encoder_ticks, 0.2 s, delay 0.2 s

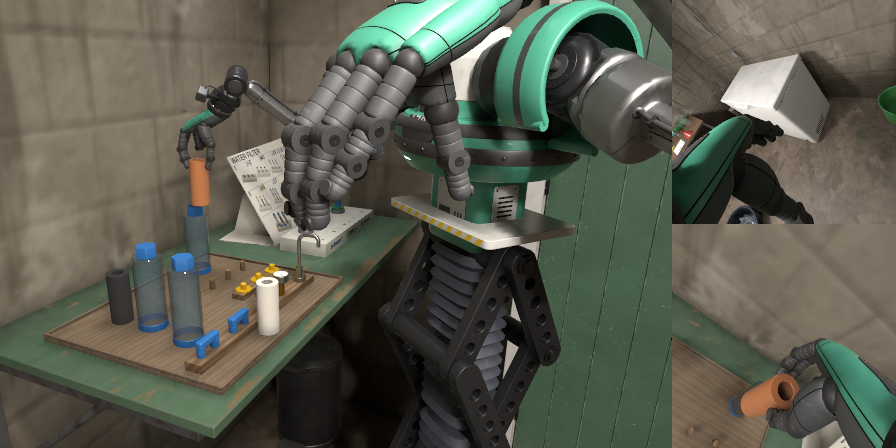R joints -10 42 38 120 27 -97 35, 354 -545 303, 2 0 -100, 66 -75 1, 38, tips 14 20 124, 24 72 125, 6 73 125, -10 43 56, -22 42 51. L joints 21 70 16 112 72 -96 15, 418 426 462, 0 0 -100, -100 0 0, 96, tips 15 12 123, 21 -106 124, 4 -106 125, -13 -107 122, -28 -104 102. Torso joints 433. Base. Camera 587 703 542, -41 -86 -30, -90 43 1
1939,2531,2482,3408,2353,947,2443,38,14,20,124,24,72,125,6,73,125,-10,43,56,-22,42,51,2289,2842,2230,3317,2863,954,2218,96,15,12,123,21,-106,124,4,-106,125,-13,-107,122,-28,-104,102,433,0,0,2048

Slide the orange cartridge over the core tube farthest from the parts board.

1840,2444,2684,3447,2349,925,2369,23,16,34,121,23,66,124,6,65,123,-10,43,56,-21,41,51,2289,2842,2230,3317,2862,954,2218,96,15,12,123,21,-106,124,4,-106,125,-13,-107,122,-28,-104,102,433,0,0,2048
